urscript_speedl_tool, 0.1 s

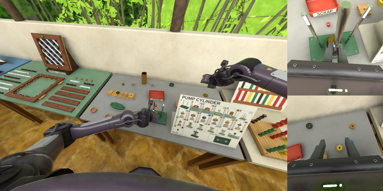R 421 414 493, 25 70 66, 94 0 -35, 50. L 67 588 367, 35 71 62, 87 0 -49, 11. Base. Camera 711, 0 74 67, 100 0 0

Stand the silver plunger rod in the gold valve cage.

speedl(in_tool([0.000, 0.000, 0.000, 0.00, 0.00, 0.00]), a=5) # right
rq_move(139) # right
speedl(in_tool([0.050, -0.005, 0.050, 0.00, 0.00, 0.00]), a=5) # left
rq_move(255) # left
set_base([0.000, 0.000, 0.00])
